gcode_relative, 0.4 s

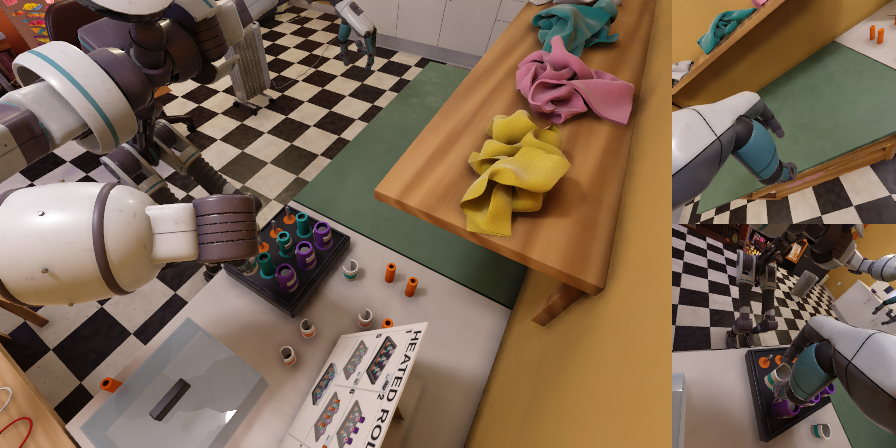R 598 -266 167, 1 1 -100, -73 69 0, 18, tips 21 30 153, 23 82 155, 9 56 79. L 490 446 240, 0 1 -100, -100 0 0, 34, tips 21 -21 153, 21 -95 155, 9 -54 93. Base. Camera 960 -480 722, -33 53 -78, 87 50 -3

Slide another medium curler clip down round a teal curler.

T1 G91 G1 X0.3 Y15.9 Z-0.4 A-0.3 B0.2 C28.9 S2.6
T2 G91 G1 X0.0 Y0.0 Z0.0 A0.0 B0.0 C0.0 S33.5
